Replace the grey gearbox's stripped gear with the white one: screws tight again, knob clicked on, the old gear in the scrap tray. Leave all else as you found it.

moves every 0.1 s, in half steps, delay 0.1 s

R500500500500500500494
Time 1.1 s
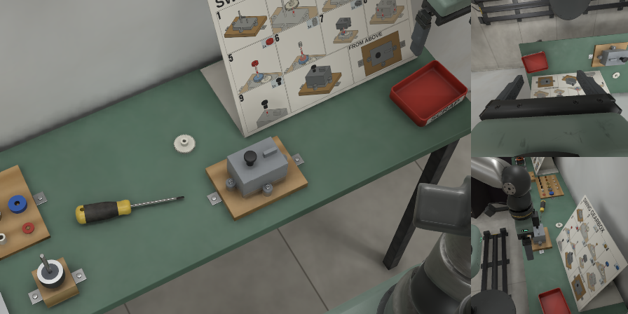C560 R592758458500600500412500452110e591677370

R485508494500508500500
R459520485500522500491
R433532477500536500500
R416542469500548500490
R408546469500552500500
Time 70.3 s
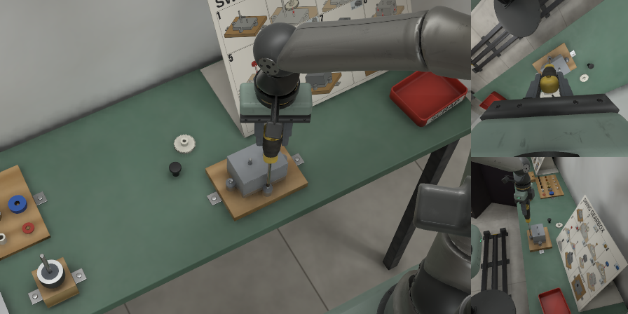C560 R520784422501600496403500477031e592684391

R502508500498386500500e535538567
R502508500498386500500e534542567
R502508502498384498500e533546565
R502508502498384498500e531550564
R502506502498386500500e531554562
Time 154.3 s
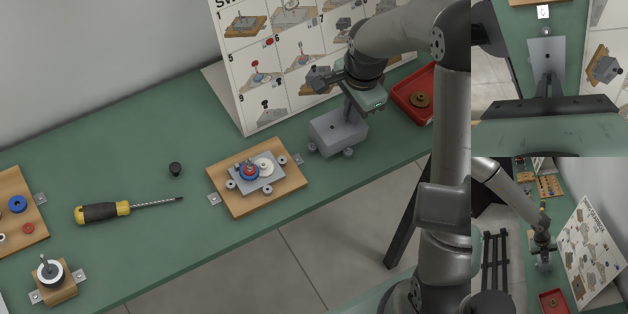C560 R559815456500600500452500588007e576687398

R429442461
R426444460
R426446460
R424448458
R422458456
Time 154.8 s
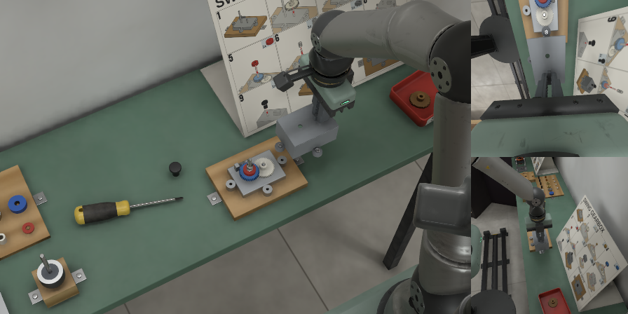C560 R539799445500600500452500588007e572681383

R419472455
R428502459
R442530467
R467552483
R491562495
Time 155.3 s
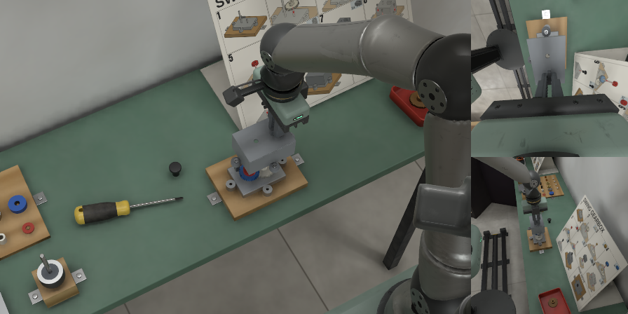C560 R521799435500600500452500588007e565682384

R502552500
R500532500
R500514500
hold
hold
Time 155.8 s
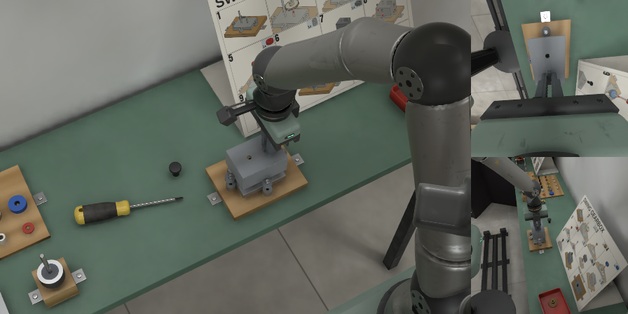C560 R520809434500600500452500588007e562685388

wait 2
R502502500
R502506502
R502514502
R500520500
R500522500
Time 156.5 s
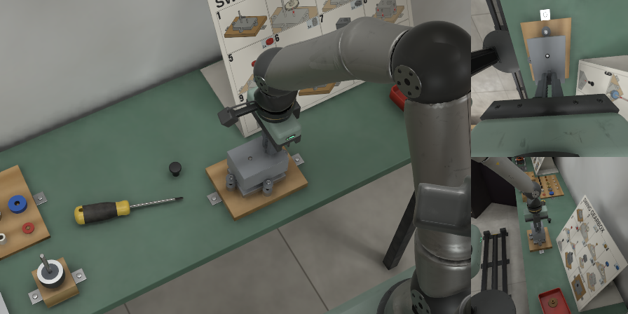C560 R521812435500600500452500588007e561686390

R500520500
R500512500
hold
hold
R500504500500500498521
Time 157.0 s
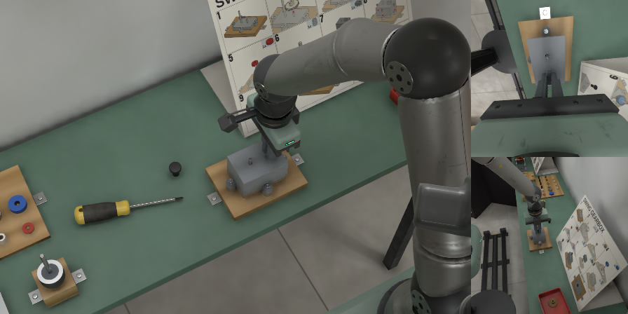C560 R521815435500600500452500588007e560687391

Re503502506
hold
hold
R500492500
R500478500
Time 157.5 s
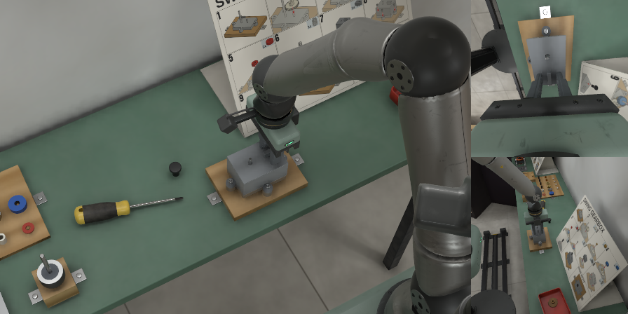C560 R521815435501600500452501588028e561687392

R485466496500486500500
R458460489498458498500
R430470481494432499504
R413494476491414497500
R405512475491406497500
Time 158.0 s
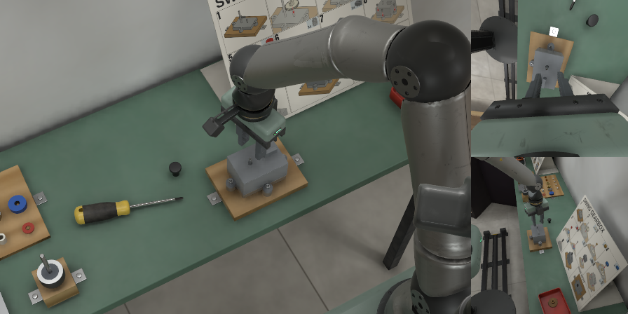C560 R507807431503600497417504556032e559688392

R401518476492404499500
R402518474490404502504e458546552
R402520474488404504500
R403522476488404504500
R402522474488404504500
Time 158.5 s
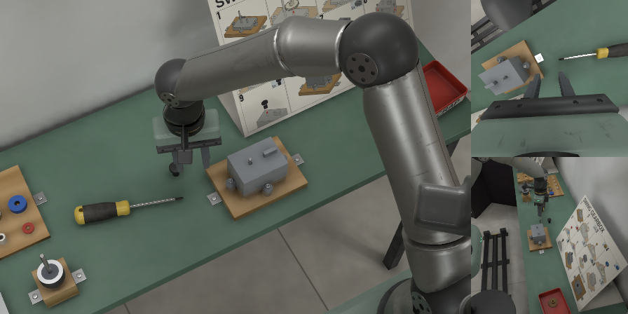C560 R480812424507599492406504467036e546701405

R402522474487404506503
R405520475485404507500
R403520476485404509500e440584532
R400522474485404509500e435592523
R409520475485410509500
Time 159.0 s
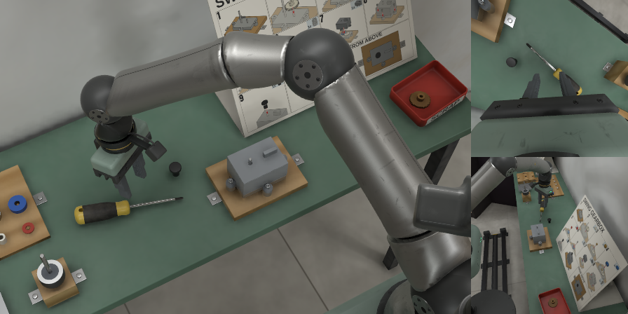C560 R453818417511598486469490405039e528723414

R415518476486418511500
R432516483488434510503
R453512487491454506500
R474506492494474503500
R489502498498490502500
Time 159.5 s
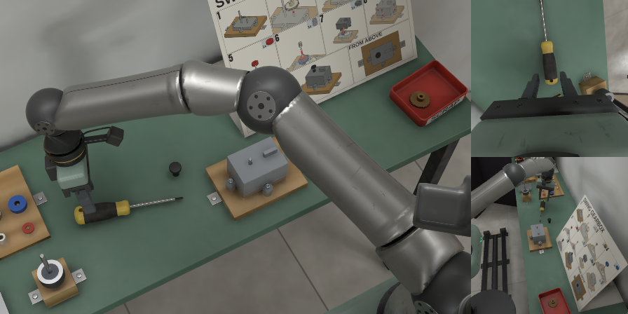C560 R437822412514597482523480405042e515740411

hold
R502500500
hold
hold
hold
R501522494
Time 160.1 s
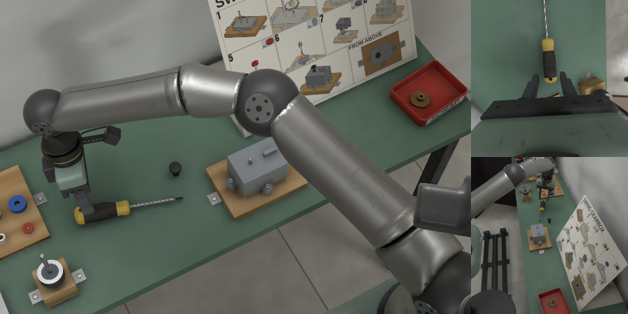C560 R437822412514598483524480405042e516740411

R502544489
R502552489
R505544491
R503526493
hold
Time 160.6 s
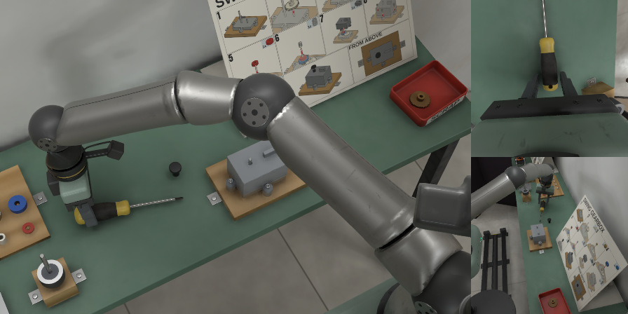C560 R438832410514598483524480405042e514743412

R500500500
R500500500500500500460
R500500500500500500460
R500500500500500500469
hold
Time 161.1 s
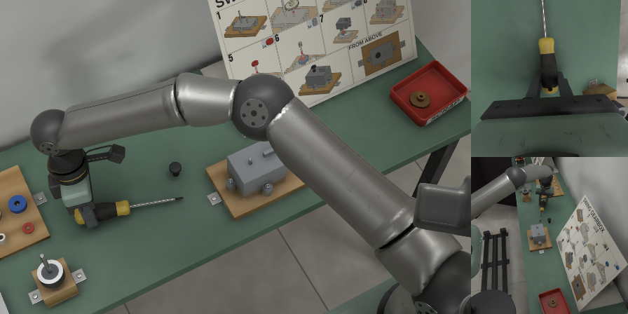C560 R438833410514598483524480405031e514743412

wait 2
R500494500500500500508
R502484500500500502500
R510456500502496510500
R523430502501490518500e559432525
R539420504501484530500e591412536
R551430504502480538500e615406536
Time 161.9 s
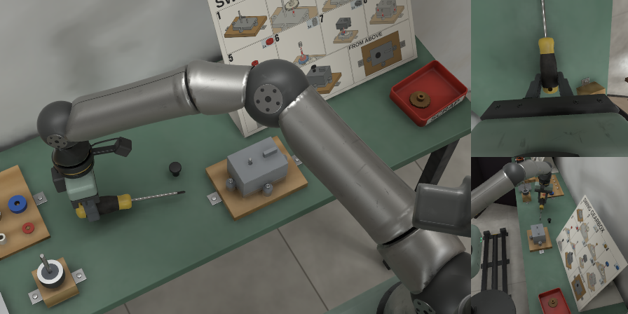C560 R441822410504599484531484406032e527729417

R561448502505480542500
R561472500506480537500
R540506499504486524500
R516532499
R511534506
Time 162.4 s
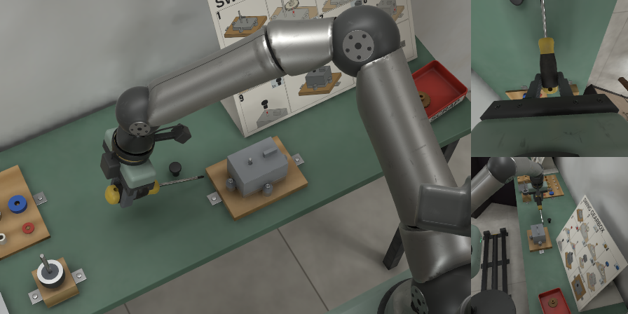C560 R455815410476596487548500412032e548716422

R520514511
R524488512505500495500
R520468511508500488500
R529456515509500480508
R534450521511500478500
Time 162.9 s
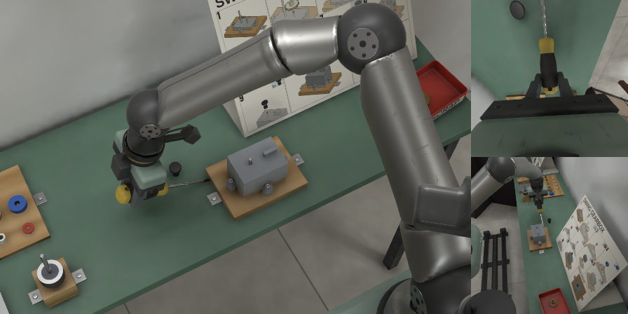C560 R459813413481598490548500412032e550712419

R540450524513500478500
R545452525514500475500e506472477
R549456526514500475500
R551460528512500476500
R553468528513500478500
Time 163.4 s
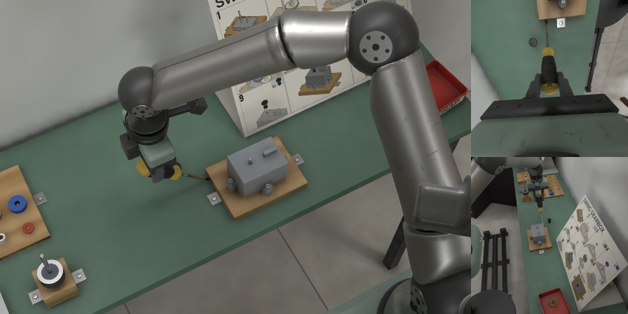C560 R471800419502600501548500412032e553704413

R551476528511500478500
R547484527511500480500
R540494524509500482500
R527502514
R509508507
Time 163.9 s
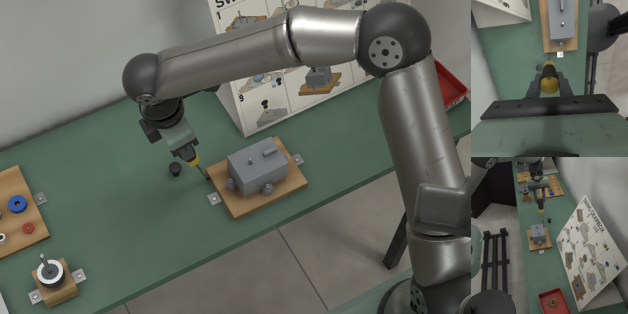C560 R483794426519598510548500412032e554700409

R502510502
hold
hold
R502510502
R502506500500500500490
R496484499
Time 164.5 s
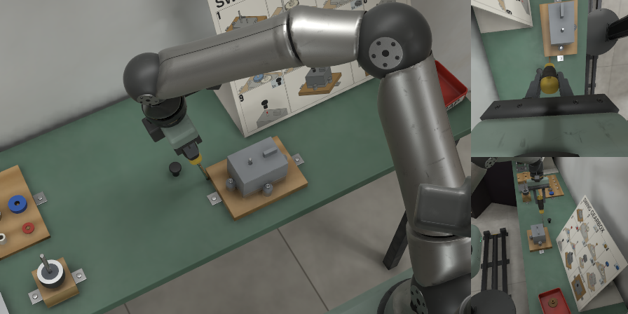C560 R484794426520597511548500412032e554700409

R493458495500498500500
R503442493496488503500
R521442494491476506500e547474488
R542442497487460508500e573470488
R558440496484446513500
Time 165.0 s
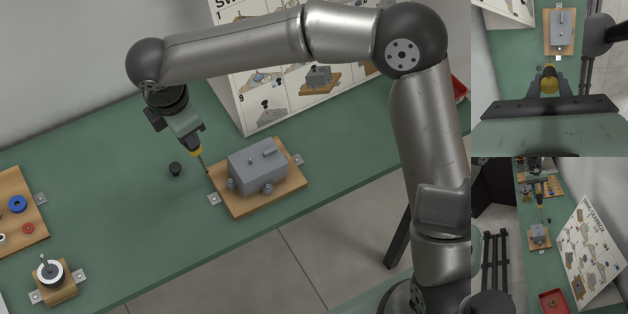C560 R487782425516598509559498419031e564694405

R568446493482436515500
R566460493485436517500
R546498496490454512500e571498500
R526534498495476507500
R508542499496490503500
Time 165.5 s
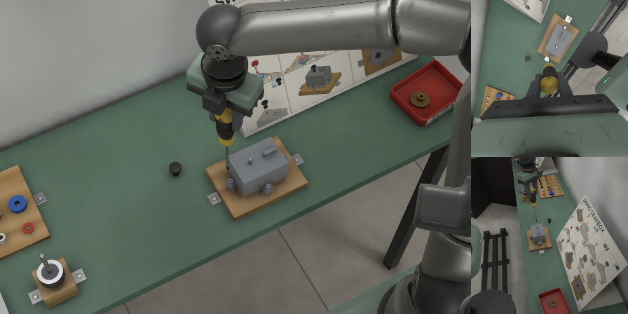C560 R502774424500600501591500458031e586690402

R502528498
R500514500
hold
hold
hold
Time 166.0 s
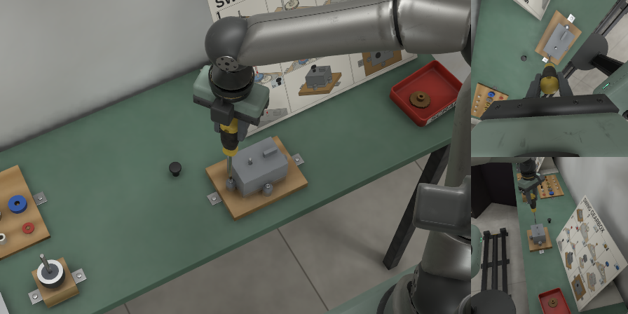C560 R503780424500600500592500460031e585691404

hold
R500506502
R501516506
R501522504502500500500
R500522502502508500500
R500512500500548500500
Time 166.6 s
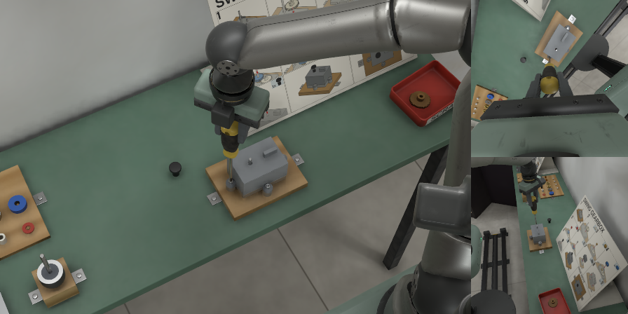C560 R503783425500600501591500458031e584691405

R500510502500590500500
R500510500500608500500
R500510500502612500500e473480462
R500510500500612500500
R500510500500612500500
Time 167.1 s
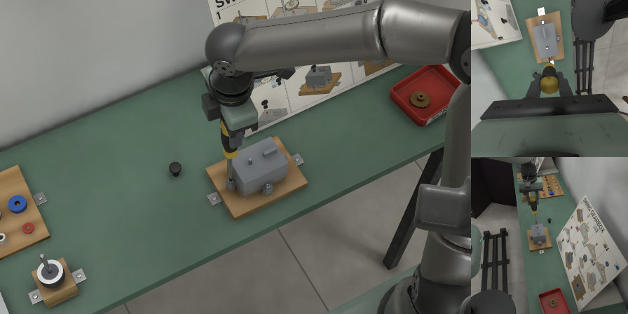C560 R503783425500600500518500402031e578685394

R500510500500612500500
R500510500500614500500
R500510500500614500500
R500510500500612500500
R500510500500612500500e488496488
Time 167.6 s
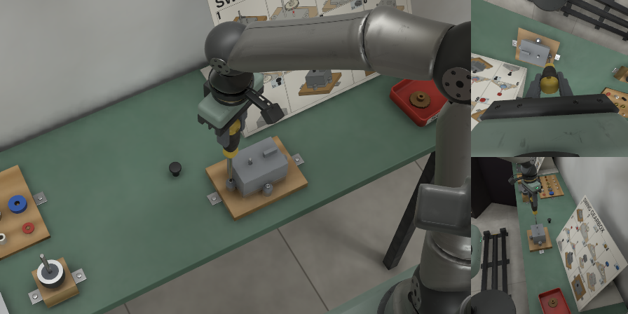C560 R503783425500600500423500437031e572682386

R500510500500612500500e488498490
R500510500500612500500e488498488
R500510500500612500500e488498488
R500510500500612500500e488498488
R500510500500612500500e490498489
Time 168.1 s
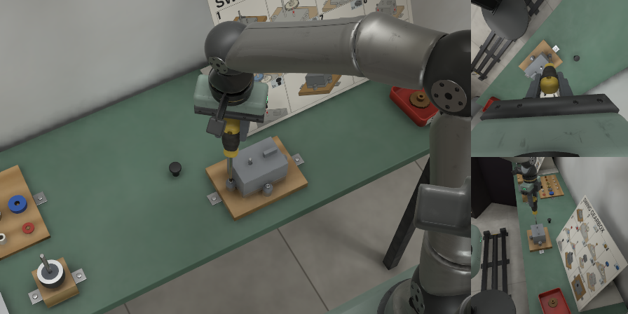C560 R503783425501600500407501536031e569681382

R500510500500614500500e490498489
R500510500500614500500e490498489
R500510500502612500500e490498491
R500510500502604500500
R500510500500564502500
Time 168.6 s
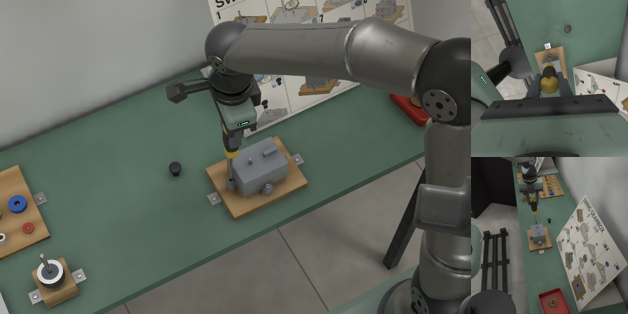C560 R503783425500600500484500599031e566681379

R500510500500524502500
hold
hold
hold
R500498500500500500504
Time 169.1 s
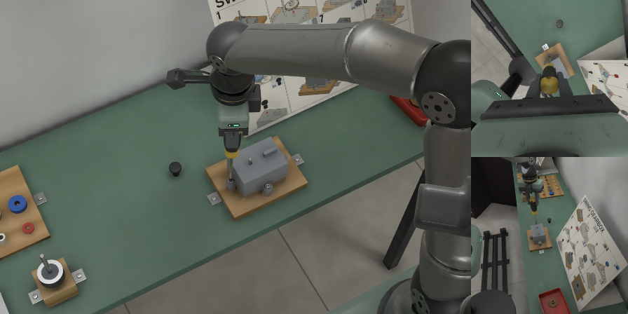C560 R503783425500600500494500600031e566680378

R500488500500492500500
R500486500500452500500
R500492500500410500500
R498498500500392500500
R500500500500388500500
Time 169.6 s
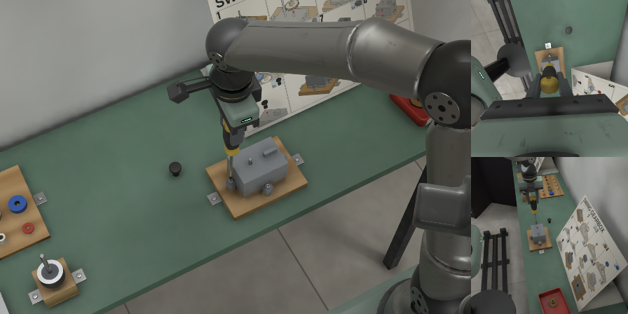C560 R503781425500600500441500581031e568680378

R500500500500388500500
R500500500498390500500e511504516
R500500500500390500500
R500500500500388500500
R500500498500388500500
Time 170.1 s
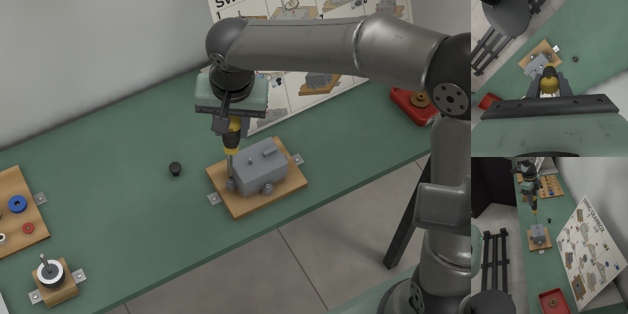C560 R503782425500600500401500487031e570681382

R500500502500388500500e513504520
R500500500500388498500
R500500500500388498500
R500500498500388500500
R502500500498388500500e520508523
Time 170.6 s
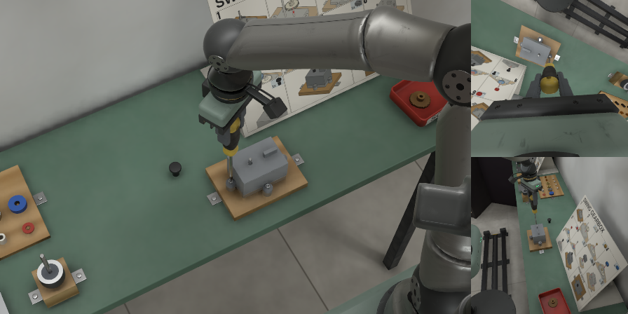C560 R503782425501600500463501407031e574682386

R500500502500388500500
R498500502500388500500
R500500498500388500500e524514537
R502502500500388500500
R500502502500388500500
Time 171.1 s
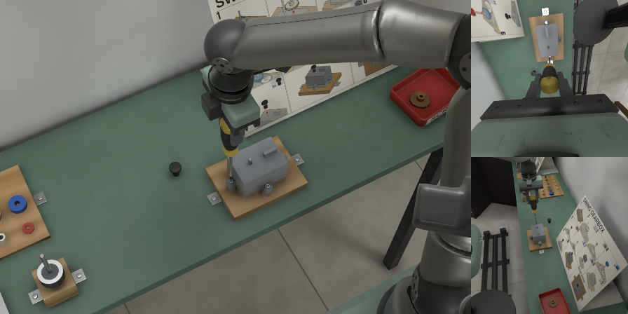C560 R503782425500600501564500423031e580686396

R498500498498388500500
R500500500498390500500
R500502500500398500500e527534552
R500510500500436500500
R500520500500486500500
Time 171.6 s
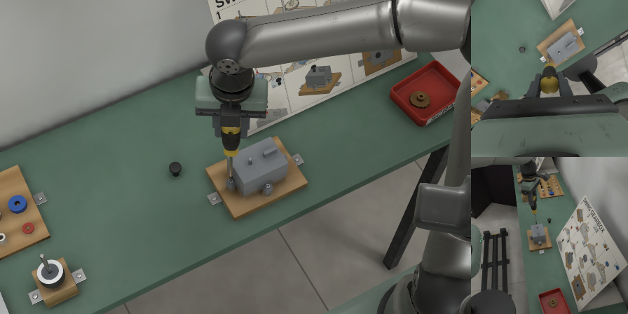C560 R503783425500600500600500504031e586693408

R500514498500544500500
R502508500500590500500
R500508500500610500500
R500508500500614500500
R500508500500614498500
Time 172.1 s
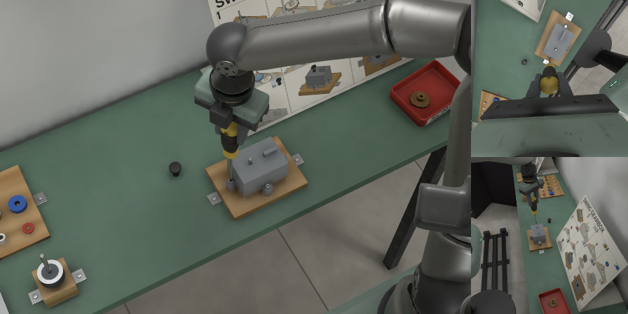C560 R503784425500600500576500434031e580687398

R502508500500616498500e474484464
R502508500500616500500e476488467
R502508500500614500500e477488471
R500508500500616498500e476490476
R500508498500616498500e478494477
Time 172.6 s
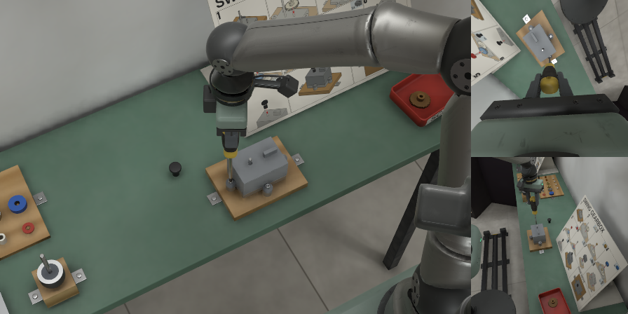C560 R503784425500600500478500402031e574683389

R502508498500614500500e480496479
R502508500500614500500e483496483
R500508500498614500500
R500508500498616500500
R500508498500616500500
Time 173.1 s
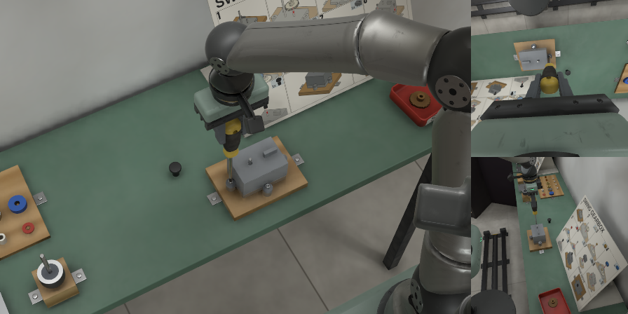C560 R503784425500600500404500473031e570681383

R500508498500614500500
R500508500500614500500
R500508500500616500500
R500508500500614500500
R500508500500614502500
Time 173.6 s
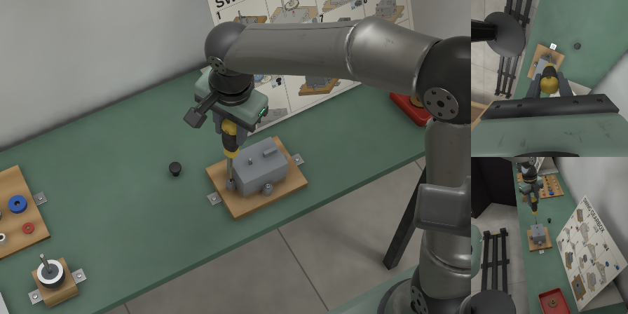C560 R503784425501600500430501571031e567681379

R500508500500616502500
R498508500500616500500e495500497
R498508500500616500500e496500499
R500508500500606502500
R500508500502566502500
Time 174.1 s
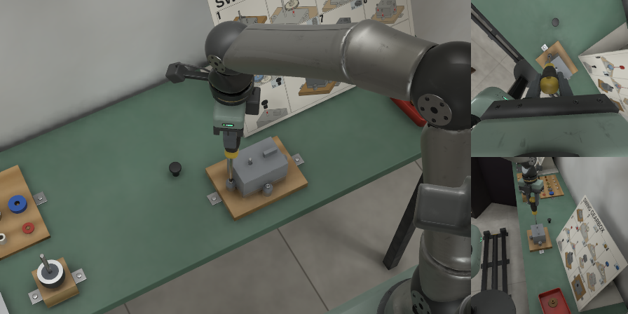C560 R503784425500600499527501596031e565680377

R498508500502526500500
hold
R500508502
R500506502
R500498502
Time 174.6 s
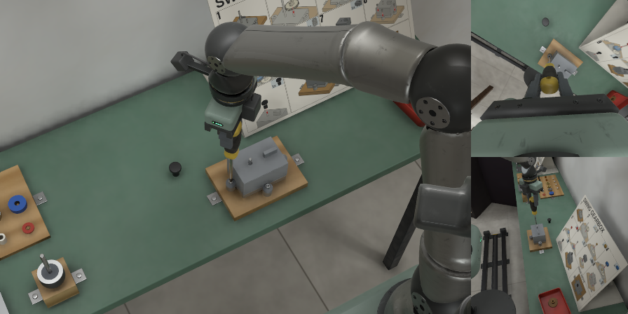C560 R503784425500600500537500593031e565680377

R500488500500494500500
R500484500500454500500
R500490500500410500500
R500498500500392500500
R500500500500388500500
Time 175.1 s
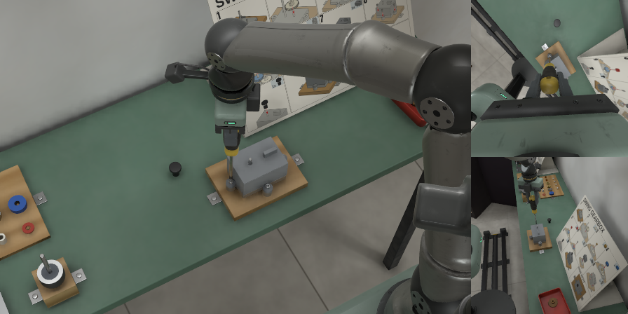C560 R503782425500600500482500598031e566680377

R500500500498388500500
R500500500498388500500
R500500500500388500500e511502514
R500500500500388500500
R500500502498388500500
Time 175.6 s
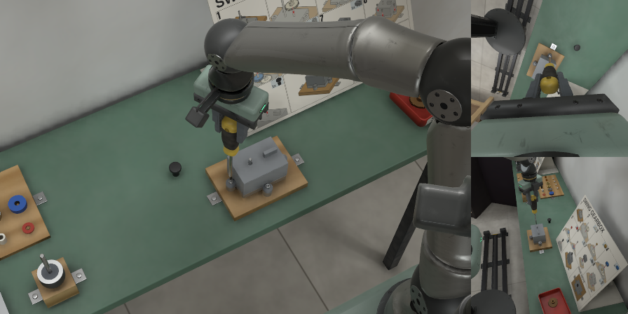C560 R503782425501600500405501531031e568680380

R500500500500388500500
R500500500500388500500
R500500500500388500500
R500500500500388500500
R500500498500388500500e515506520
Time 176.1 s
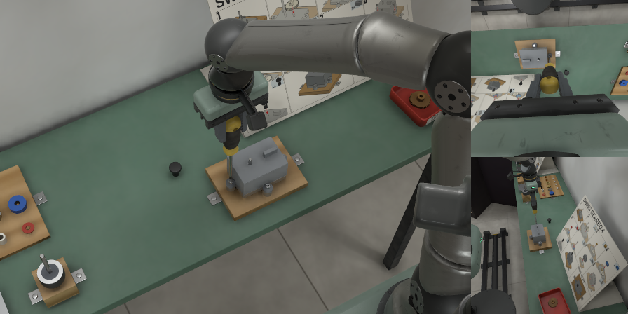C560 R503782425500600500427501431031e571681382

R500500500500388500500
R500500502500390500500
R500500498500388500500
R500500500500388498500
R500500500500388500500e522512533
